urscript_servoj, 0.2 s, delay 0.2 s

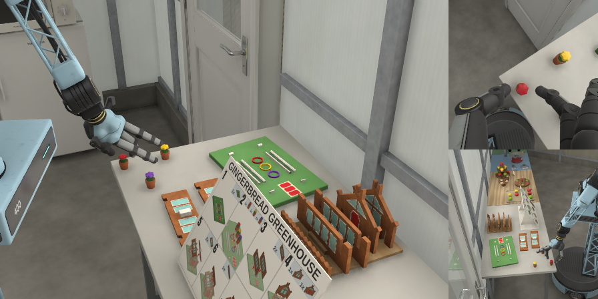R joints -100 49 -32 135 151 30 -51, 263 519 67, 21 40 -89, 95 -31 9, 49, tips 0 -37 176, 30 124 157, 0 35 178, -30 124 157. Torso joints 620. Camera 550 -838 879, 2 86 -52, 100 -4 -2
servoj([-1.7375, 0.8635, -0.5501, 2.3511, 2.6326, 0.5155, -0.8855])
rq_move(173)
set_thumb([0.000, -0.037, 0.176])
set_index([0.030, 0.124, 0.157])
set_middle([0.000, 0.035, 0.178])
set_ring([-0.030, 0.124, 0.157])
set_torso([0.620])

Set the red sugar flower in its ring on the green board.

servoj([-1.7294, 0.9353, -0.5375, 2.3268, 2.6651, 0.5613, -0.8979])
rq_move(220)
set_thumb([0.000, -0.024, 0.176])
set_index([0.030, 0.125, 0.157])
set_middle([0.000, 0.022, 0.178])
set_ring([-0.030, 0.125, 0.157])
